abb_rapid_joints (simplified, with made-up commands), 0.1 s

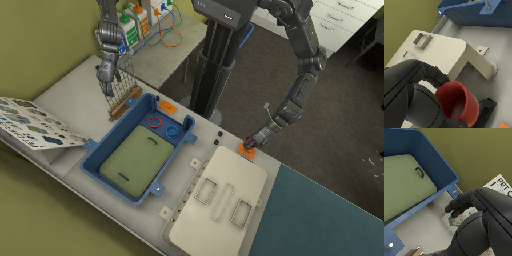R joints 37 55 -53 111 41 -60 36, 512 -221 250, -2 1 -100, 97 26 -2, 67, tips 13 -1 104, 20 79 105, 6 79 105, -8 34 55, -18 33 50. L joints -29 44 17 113 56 -53 -18, 369 385 179, 0 1 -100, -95 32 0, 52, tips 13 -8 104, 20 -72 106, 5 -73 105, -8 -35 48, -18 -34 43. Torso joints 924. Base. Camera 818 240 903, -44 -13 -89, -50 85 12
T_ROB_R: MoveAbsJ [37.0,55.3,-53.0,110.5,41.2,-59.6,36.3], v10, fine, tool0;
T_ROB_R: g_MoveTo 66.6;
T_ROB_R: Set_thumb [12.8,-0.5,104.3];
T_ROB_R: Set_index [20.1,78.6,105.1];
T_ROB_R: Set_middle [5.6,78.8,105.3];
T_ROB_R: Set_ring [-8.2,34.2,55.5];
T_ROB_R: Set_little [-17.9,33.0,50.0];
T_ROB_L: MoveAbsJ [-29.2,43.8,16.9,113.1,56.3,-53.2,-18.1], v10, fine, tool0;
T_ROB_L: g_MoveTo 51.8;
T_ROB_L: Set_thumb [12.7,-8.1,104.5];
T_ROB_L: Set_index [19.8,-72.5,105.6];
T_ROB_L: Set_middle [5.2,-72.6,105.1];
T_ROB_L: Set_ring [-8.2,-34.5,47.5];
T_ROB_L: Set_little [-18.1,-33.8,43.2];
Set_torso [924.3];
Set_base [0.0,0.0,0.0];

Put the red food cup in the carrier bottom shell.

T_ROB_R: g_MoveTo 67.2;
T_ROB_R: Set_thumb [12.9,-1.3,104.2];
T_ROB_R: Set_index [20.0,78.3,105.9];
T_ROB_R: Set_middle [5.6,79.0,105.3];
T_ROB_R: Set_ring [-8.2,34.1,54.9];
T_ROB_R: Set_little [-17.4,33.1,49.5];
T_ROB_L: MoveAbsJ [-22.0,40.8,7.5,122.4,44.6,-60.5,-6.1], v400, fine, tool0;
T_ROB_L: g_MoveTo 37.3;
T_ROB_L: Set_thumb [13.5,-23.2,102.8];
T_ROB_L: Set_index [19.1,-65.1,105.6];
T_ROB_L: Set_middle [5.2,-64.4,104.1];
T_ROB_L: Set_ring [-8.3,-34.2,48.0];
T_ROB_L: Set_little [-17.8,-33.8,43.2];
Set_base [0.0,0.1,0.0];
